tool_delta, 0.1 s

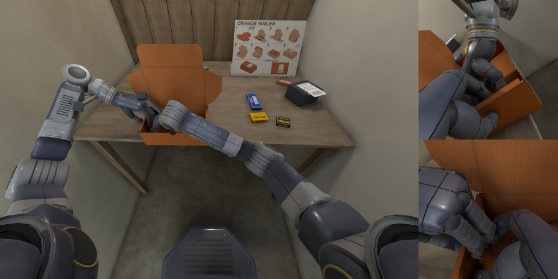R -230 416 419, -67 74 1, 15 13 98, 44, tips 13 17 124, 24 76 126, 6 76 125, -10 40 66, -22 39 60. L -252 388 415, 24 97 1, -97 24 -1, 3, tips 17 -39 121, 23 -57 124, 7 -58 123, -10 -43 56, -22 -42 51. Base. Head 0 50. Camera 444, 0 77 64, 100 0 0

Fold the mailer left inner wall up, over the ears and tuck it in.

R503498504501500500499t505502500i501500500m500500500r500500500l501500499 L500498503501500500497t502474489i498513495m498514493r500500500l500500500 B500500500
